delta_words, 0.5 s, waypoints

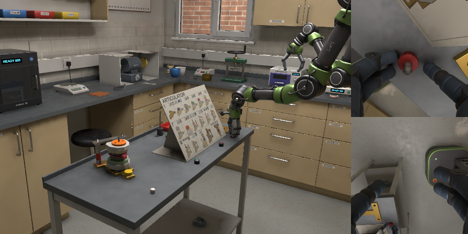R 708 257 1896, 0 100 0, 85 0 -53, 61, tips 0 -40 146, 12 39 147, -12 38 147. L 319 565 1587, 0 100 -2, -21 2 98, 33, tips 0 26 145, 12 -24 147, -12 -25 147. Base. Camera 590, 1 29 96, 100 -2 0

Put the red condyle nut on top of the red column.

R right 0 open 1t500500500i500500500m500500500 L down 8 tipaway 0 close 28t500491500i500511500m500511500 B500500500
